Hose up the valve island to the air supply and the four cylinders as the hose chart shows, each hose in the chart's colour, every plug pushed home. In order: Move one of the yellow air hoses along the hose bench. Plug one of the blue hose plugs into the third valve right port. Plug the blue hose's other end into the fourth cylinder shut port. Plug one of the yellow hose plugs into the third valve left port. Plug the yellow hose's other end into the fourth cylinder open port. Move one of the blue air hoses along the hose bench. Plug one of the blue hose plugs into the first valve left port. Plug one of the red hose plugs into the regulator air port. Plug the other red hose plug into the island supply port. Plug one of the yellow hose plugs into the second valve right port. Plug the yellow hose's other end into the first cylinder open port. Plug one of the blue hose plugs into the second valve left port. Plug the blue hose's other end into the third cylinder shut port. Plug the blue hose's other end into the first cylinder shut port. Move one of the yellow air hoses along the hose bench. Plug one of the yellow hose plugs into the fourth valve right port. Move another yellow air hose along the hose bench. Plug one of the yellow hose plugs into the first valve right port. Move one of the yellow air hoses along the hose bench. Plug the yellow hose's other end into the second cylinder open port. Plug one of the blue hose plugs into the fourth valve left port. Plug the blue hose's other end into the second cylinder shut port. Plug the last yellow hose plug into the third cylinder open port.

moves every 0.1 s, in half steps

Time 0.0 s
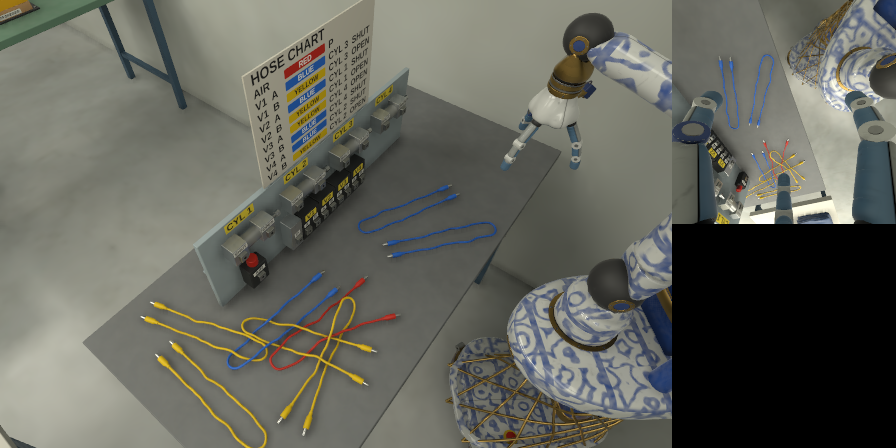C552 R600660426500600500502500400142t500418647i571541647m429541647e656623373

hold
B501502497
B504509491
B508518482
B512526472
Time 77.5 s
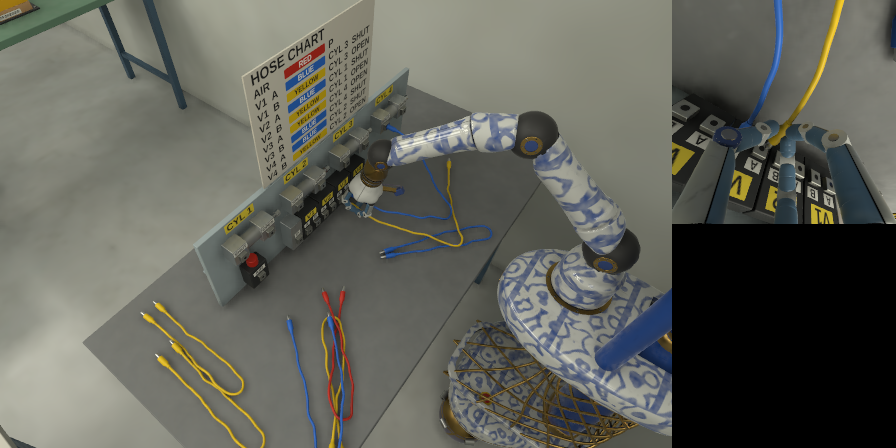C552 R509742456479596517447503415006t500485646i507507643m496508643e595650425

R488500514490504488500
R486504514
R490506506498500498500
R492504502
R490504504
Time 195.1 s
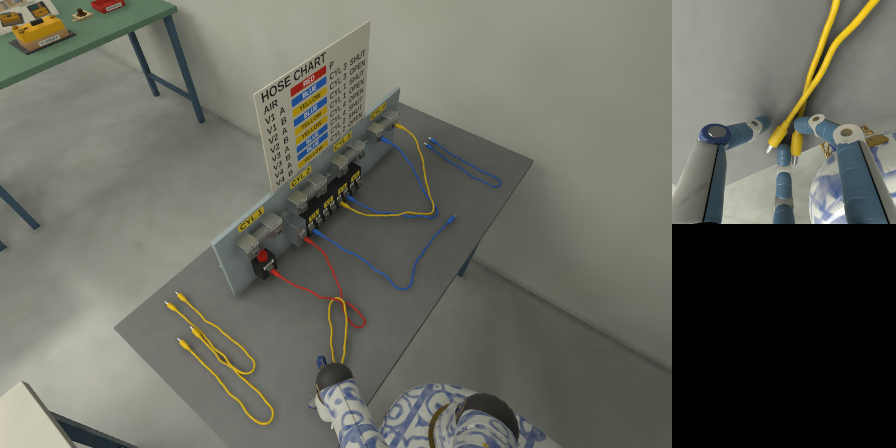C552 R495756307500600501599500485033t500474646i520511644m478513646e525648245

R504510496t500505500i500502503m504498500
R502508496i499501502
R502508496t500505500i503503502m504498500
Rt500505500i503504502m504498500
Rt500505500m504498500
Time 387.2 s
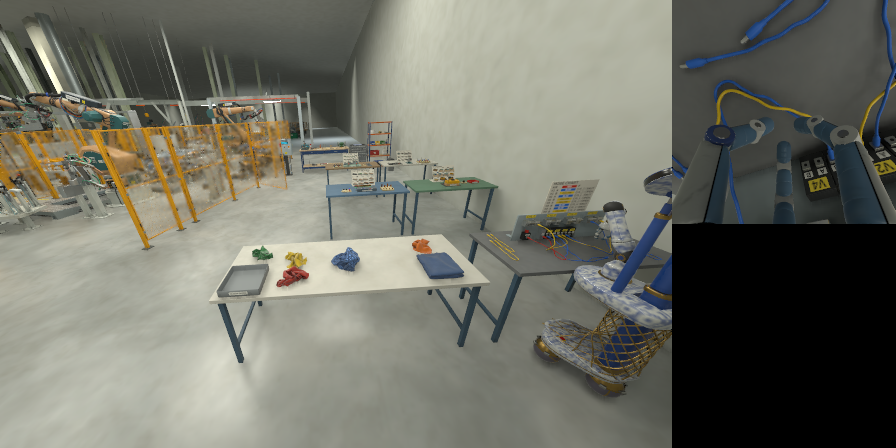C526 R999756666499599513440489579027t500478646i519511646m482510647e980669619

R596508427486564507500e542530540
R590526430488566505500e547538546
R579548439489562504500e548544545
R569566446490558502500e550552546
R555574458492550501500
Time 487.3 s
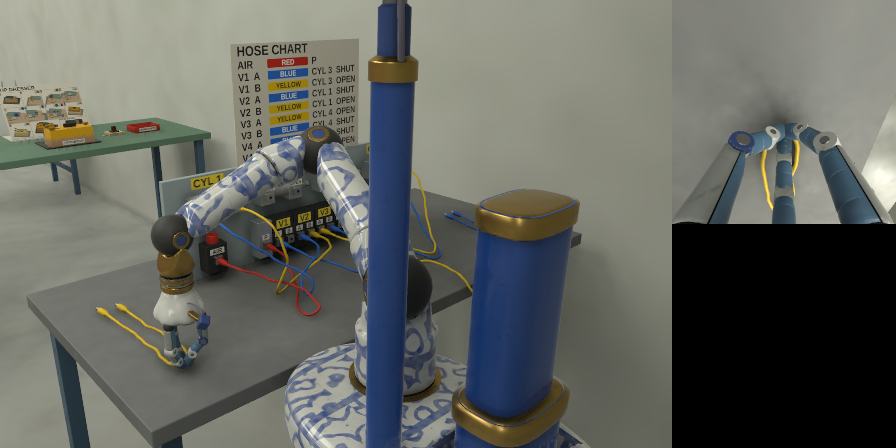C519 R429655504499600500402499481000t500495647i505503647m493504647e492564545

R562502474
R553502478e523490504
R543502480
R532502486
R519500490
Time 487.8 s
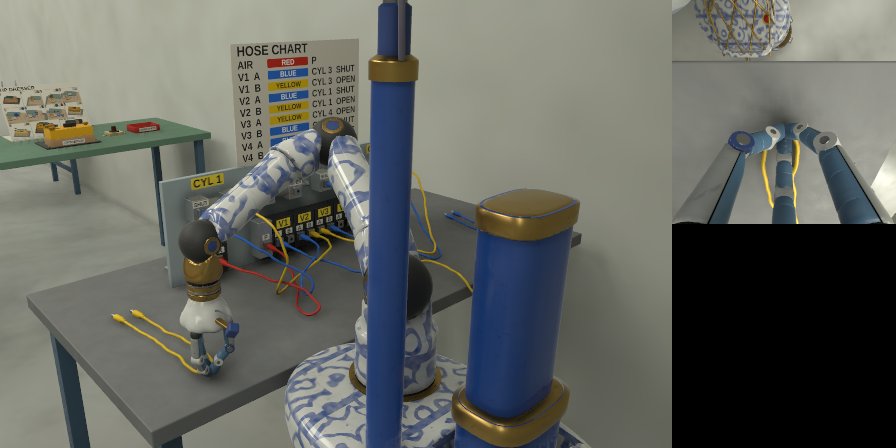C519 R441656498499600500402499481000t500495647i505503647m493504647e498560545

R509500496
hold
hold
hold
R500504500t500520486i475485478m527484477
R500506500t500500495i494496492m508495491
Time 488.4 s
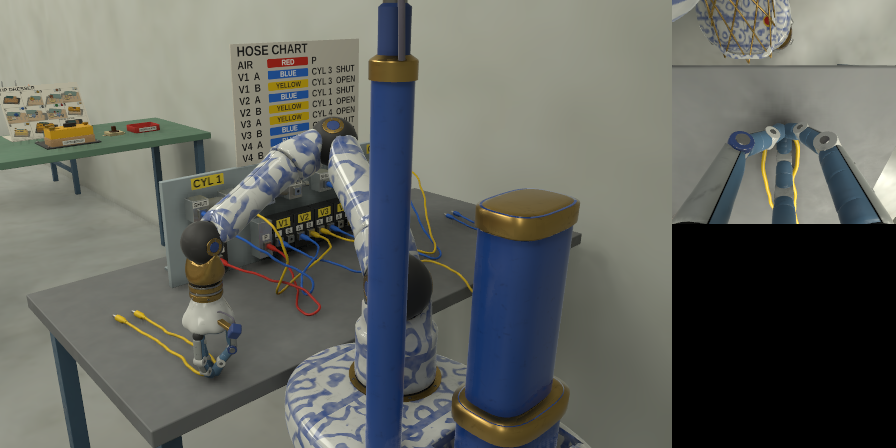C519 R441656498500600500402500481000t500495646i505503647m493504647e498559546

R500504500t500483499i517510499m484509498
R500502500t500471501i526515501m476514500
Rt500473502i525515502m475515502
Rt500485501i514508501m486509501
Rm495503500
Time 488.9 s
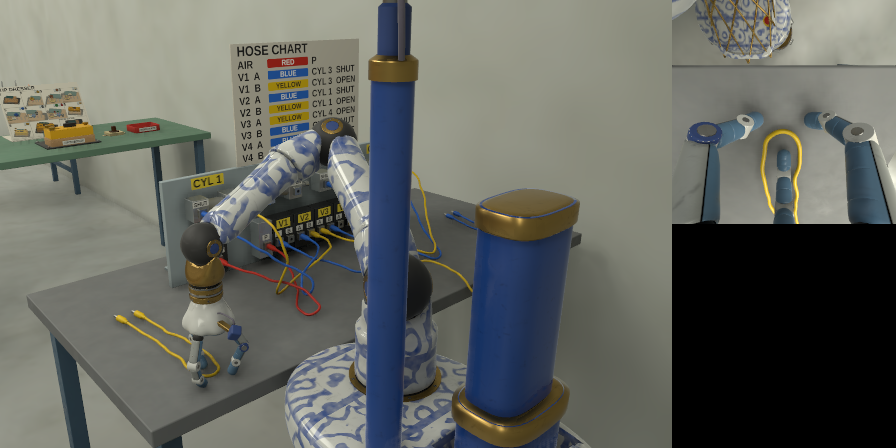C519 R441657498500600500402500481054t500464647i530518646m469518646e498560546

R500498500
R500490500
R500482500
R500470500
R500458500
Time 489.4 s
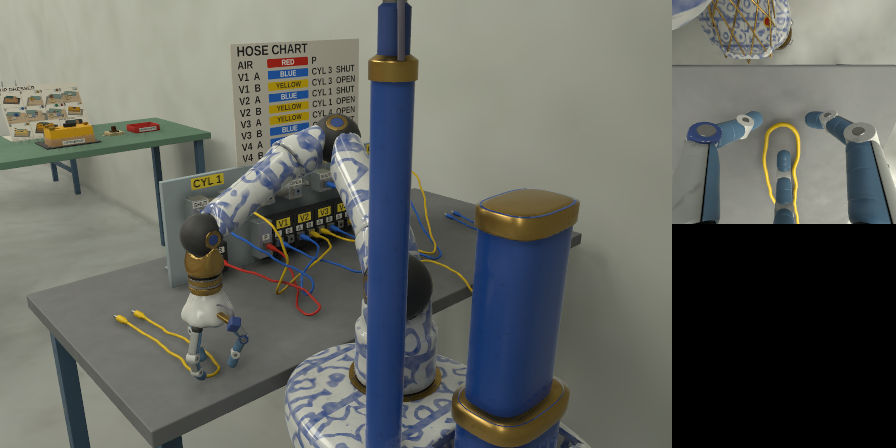C519 R441652498500600500402499481055t500464647i531518646m469518646e500558545

R500450500
R500450500
R500468500
hold
hold
hold
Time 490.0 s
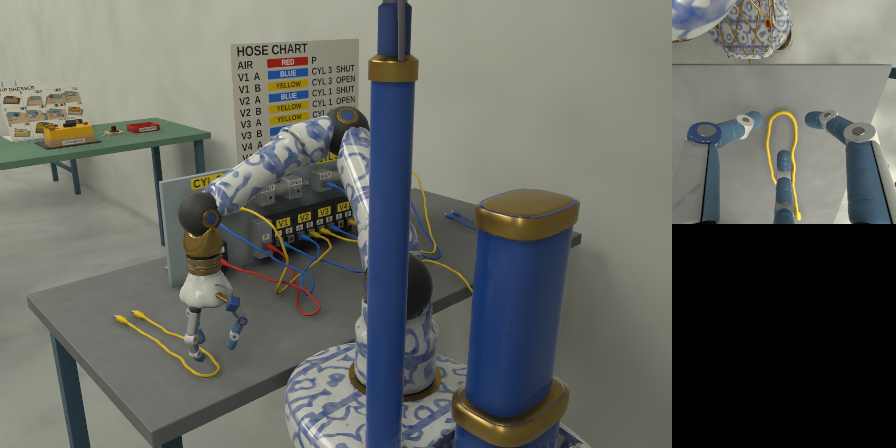C519 R441643498500600500402500481055t500464647i531518646m469518646e504554543

B500501500
B500506500
B500516500
B500526500
B500535499
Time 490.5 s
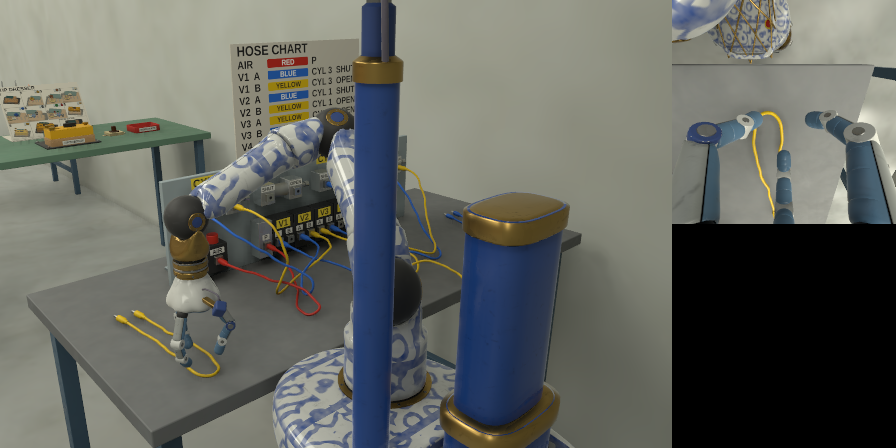C519 R435643492500600499402500481055t500464647i531518646m469518646e499554539

B500541499
B499544500
B499544500
B500540499
B500533500
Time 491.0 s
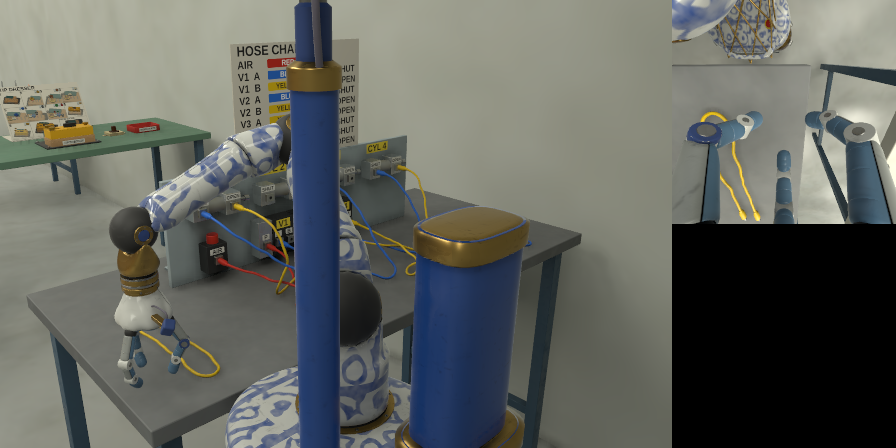C519 R419643479500600500402500481055t500464647i531518646m469518646e482554524

B500524500
B500514500
hold
hold
hold
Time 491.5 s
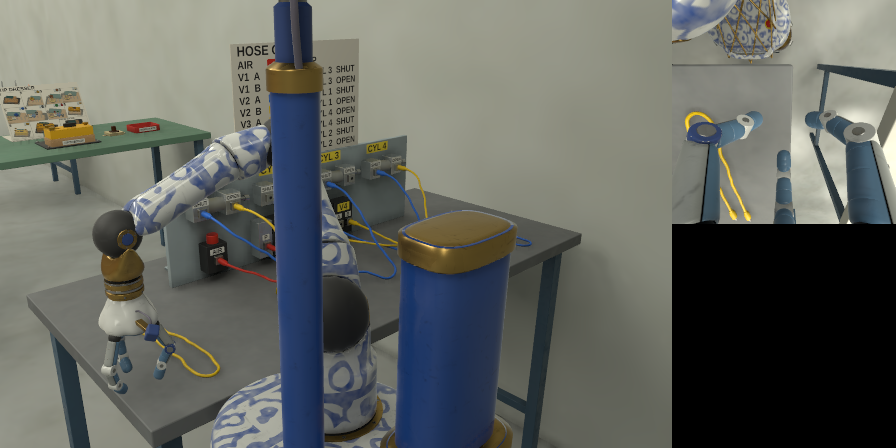C519 R415643474500600500402500481055t500464647i531518646m469518646e477554520

hold
R496500511500498500500t500503500i498499500m502499500
R492500524500494500500t500505500i493496500m507496500
R488500543500490500500t500505500i495497500m508495500
R481498563500486500500t500505500i496498500m504498500
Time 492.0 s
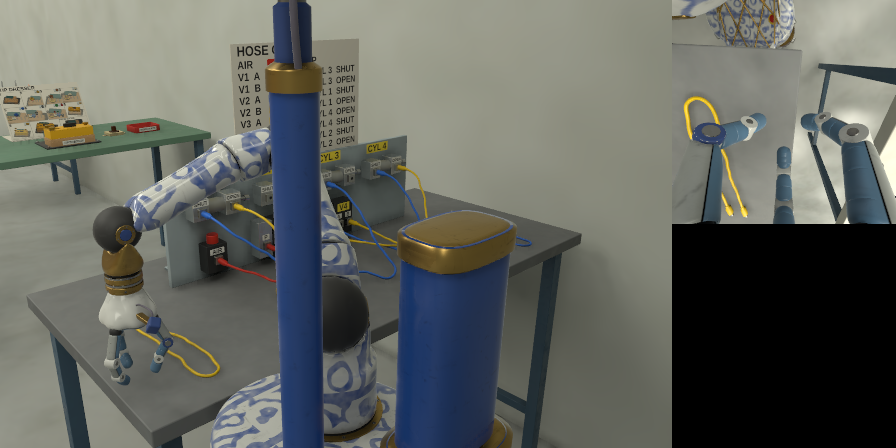C519 R412643481500600499403500475043t500469647i526515646m475514646e478556521

R475498582500480500500t500505500i496498500m503498500
R470500597500474500500t500506498i493496498m507496498e514538530
R466500610502472502500t500502500i499499500m501499500e512542530
R465500617502472502500t500505498i495497498m505497498e505542526
R465500617502472502500t500512496i487492494m513493494
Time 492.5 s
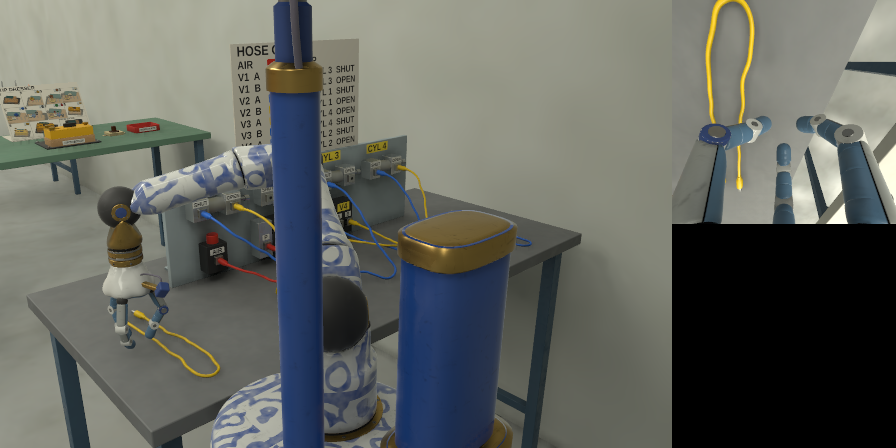C519 R404643510500600499412499452029t500477645i520512645m481511645e482566529

R463500617502472502500t500499501i501501501m498501501
R464500619502472502500
R465500615504472501500
R466502610504472501500
R467506604502474502500
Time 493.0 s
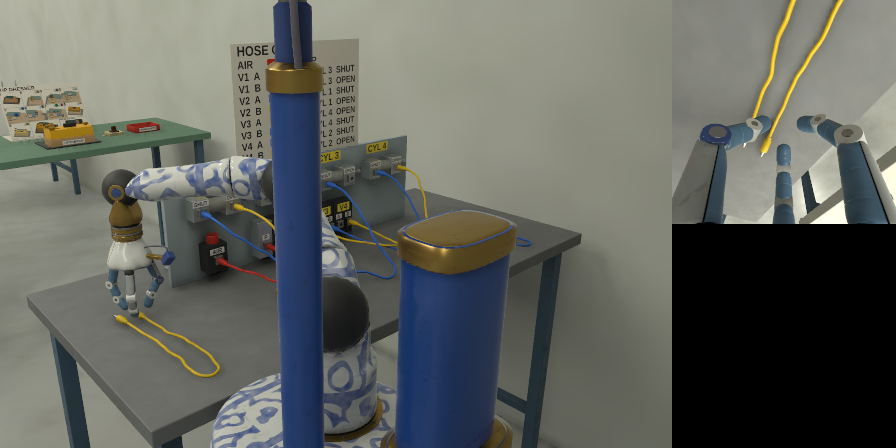C519 R395644541500600499428499431035t500474647i522513646m478512646e476576532

R474514586502478502500
R478520567504484501500
R484524544504490501500
R489522527502494502500
R494518513
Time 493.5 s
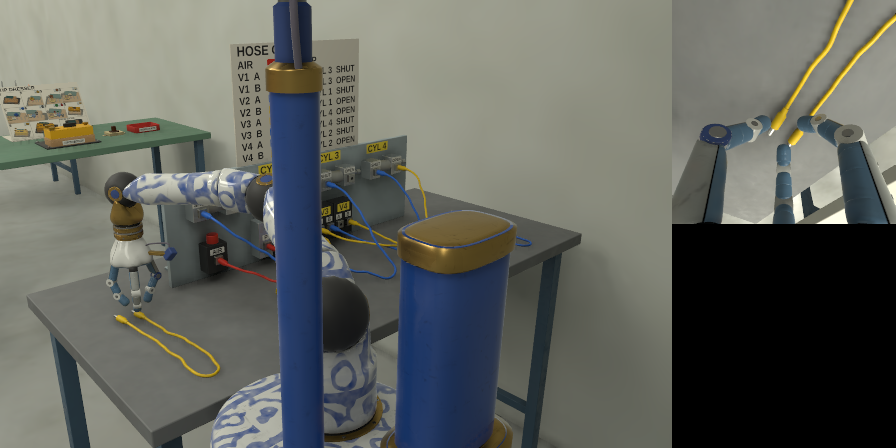C519 R390650555500600499436499423035t500474647i522513646m478513646e468584532

R498514502
R500506498502500500500
hold
R500500500
hold
hold
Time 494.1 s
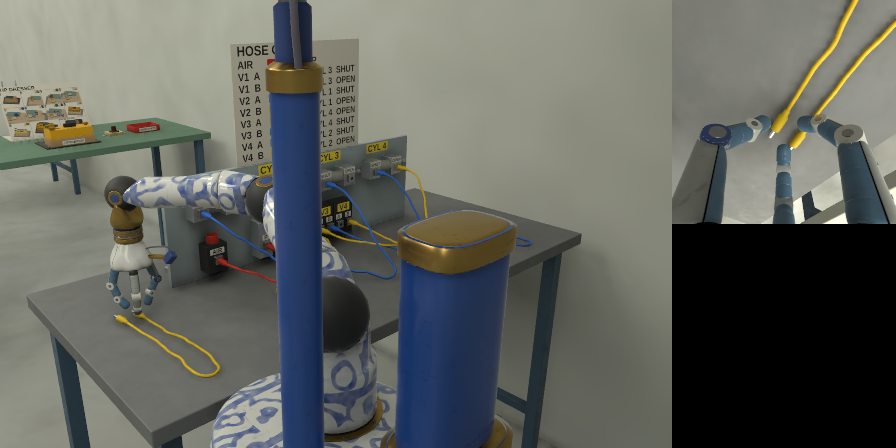C519 R390651555500600500436500423035t500474647i522513646m478513646e468585533

R500508500
R502518500
R502526500500502500500e500500500
R502528500e502500500
R500522498e502502500
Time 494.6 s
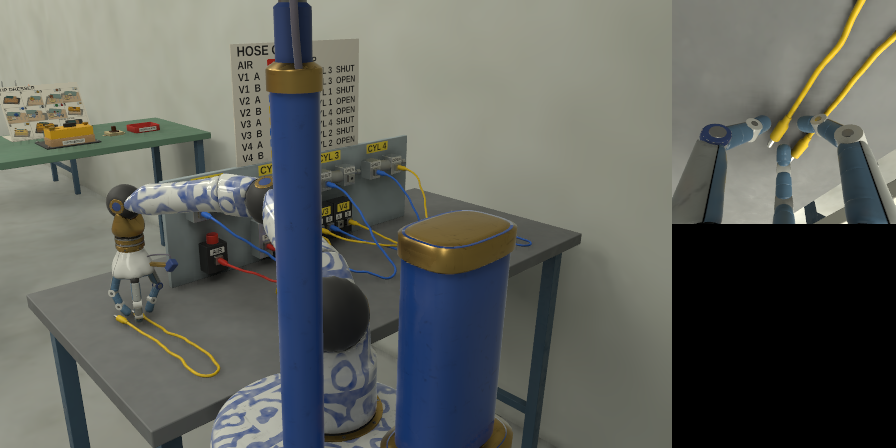C519 R391656555500600500436500423035t500474647i522513646m478513646e468586533

R500516500
hold
hold
Rt500504500i497497500m504498500
hold
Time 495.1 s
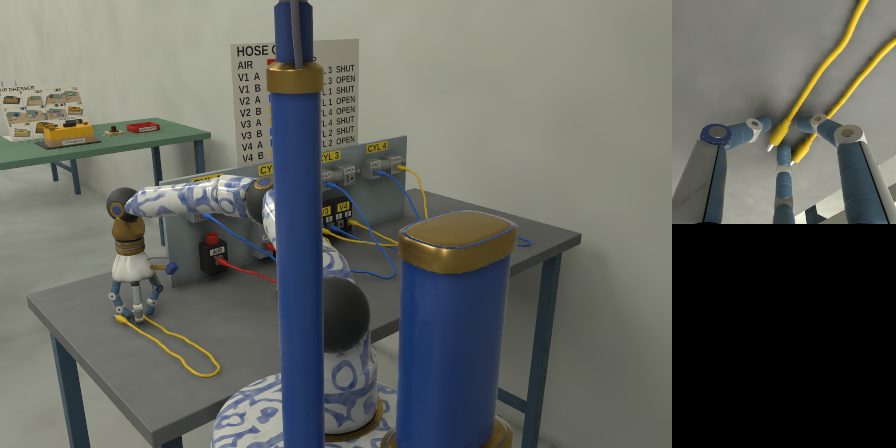C519 R391657555500600500436501424032t500475647i521512646m479512646e468586533

Rt500505500i497498500
Rt500505500i496498500m503498500
Rm503498500
Rt500504500i497498500m503498500
Rt500504500i497498500m503498500
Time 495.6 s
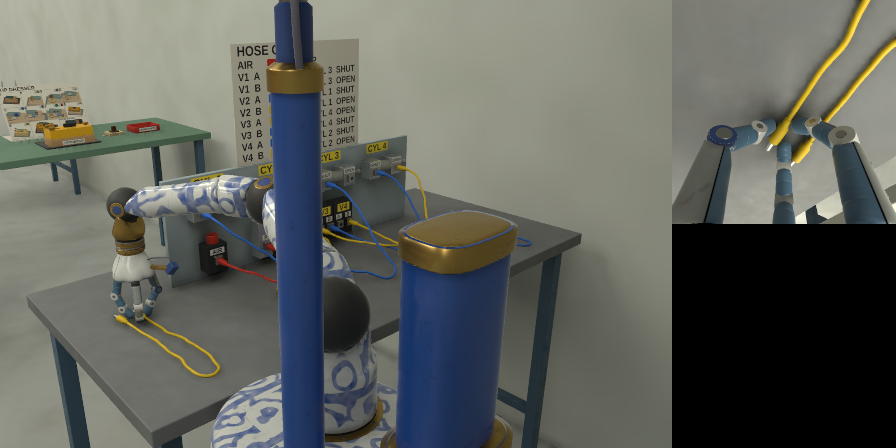C519 R391657555501600501436501424022t500481646i516509646m484509646e468586533

Rt500504500i497498500m503498500
R498512498t500504500i497498500m503498500
Rt500499500i497498500m499501500
R500516498i496498500
Rt500504498i496498498m505497498
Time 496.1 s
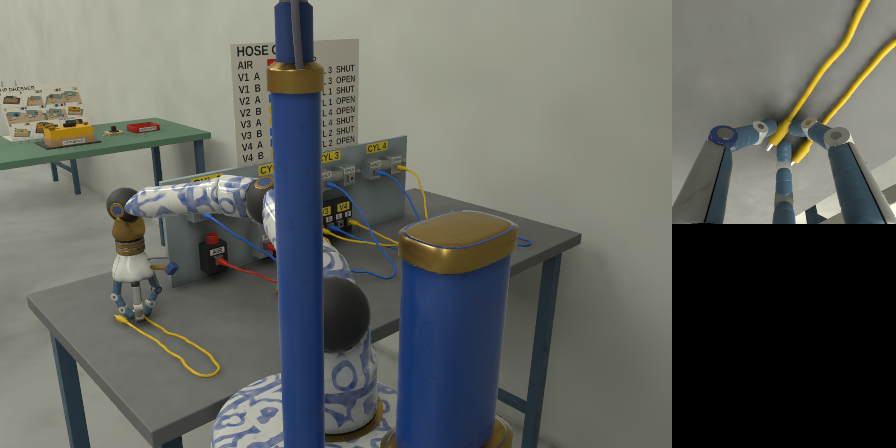C519 R391657555500600501436501424018t500482646i513507646m484509646e468586533

R500516498t500514494i485492491m516491491
Rt500522489i476486483m526485483
Rt500523488i476484481m524485483
R495514497i479485482m518486486
Rm516486487
Rm517486485
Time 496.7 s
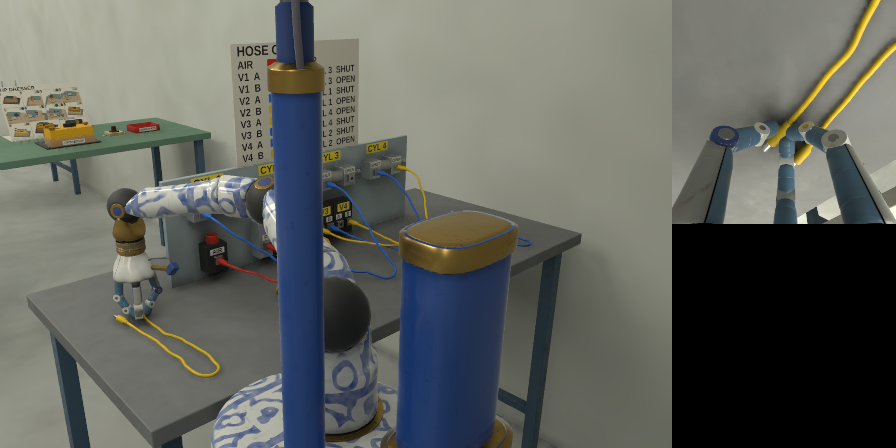C519 R391658555501600501435501424006t500484645i507507644m495507642e468586533

R497510496
R497502496
R497494496
R498484498
R500474500t500517491i485488488m511489491
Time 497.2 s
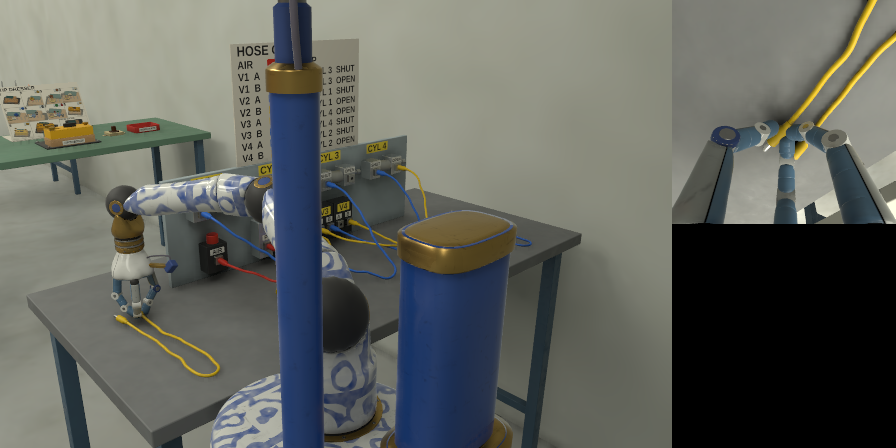C519 R390655555500600500436500423006t500485645i507507644m495507642e468585532

R500470500t500515493i486489490m510490493
R500470500
R500472500t500516492m510490492
R500480500
R500490500
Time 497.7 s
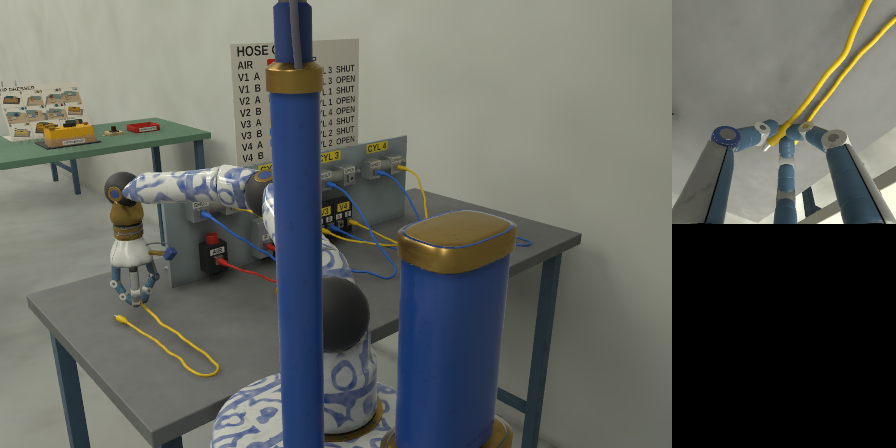C519 R391649555500600500436500423007t500484646i507507644m495507642e468582532

hold
hold
hold
R500492500
R500480500
R500464500
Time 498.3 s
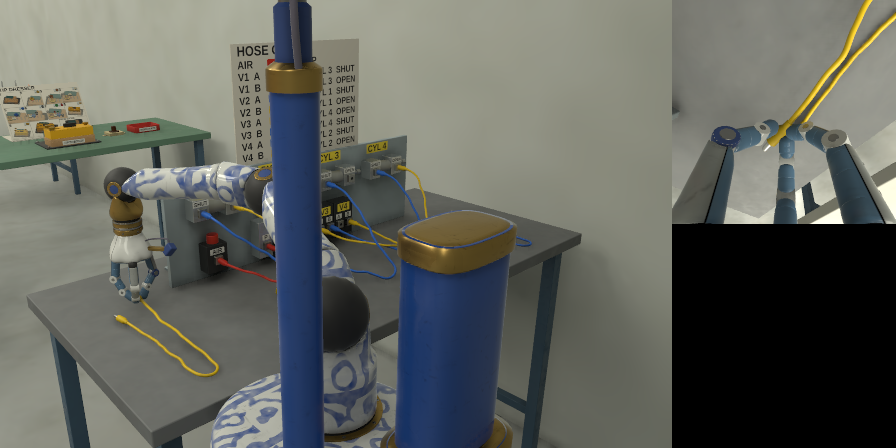C519 R391645555500600500436500424007t500484646i507507644m495507642e468581531

R502450500
R502434498
R500420500
R500414500t500518490i485489488m511490491
R500410500t500520489i482487486m514488489
